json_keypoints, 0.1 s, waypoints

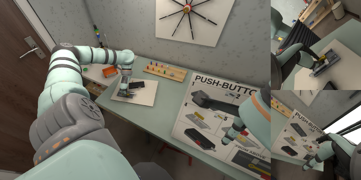R 342 31 294, 0 0 -100, 100 0 0, 81, tips 13 -10 103, 18 89 104, 3 90 105. L 307 485 34, -1 -1 -100, 78 63 -1, 0, tips 13 -30 104, 14 -47 106, 6 -38 53. Camera 119 67 567, 35 56 -75, 77 -63 -11
{"right": {"points": [342.0, 31.0, 414.3, 291.3, 30.7, 294.4, 391.9, 30.8, 294.2], "thumb": [12.6, -10.3, 103.3], "index": [17.8, 89.0, 104.3], "middle": [3.4, 89.6, 105.3]}, "left": {"points": [308.3, 485.5, 153.8, 314.9, 491.0, 33.6, 299.1, 478.3, 33.9], "thumb": [13.0, -29.8, 104.3], "index": [13.6, -47.3, 105.7], "middle": [5.6, -37.8, 53.0]}}

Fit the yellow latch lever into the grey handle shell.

{"right": {"points": [341.7, 30.9, 414.1, 291.2, 30.8, 294.1, 391.8, 30.9, 294.0]}, "left": {"points": [308.4, 486.3, 160.9, 315.7, 492.3, 40.8, 298.6, 478.6, 41.1], "thumb": [13.1, -28.2, 104.3], "index": [13.2, -50.1, 105.7], "middle": [5.7, -37.8, 53.9]}}
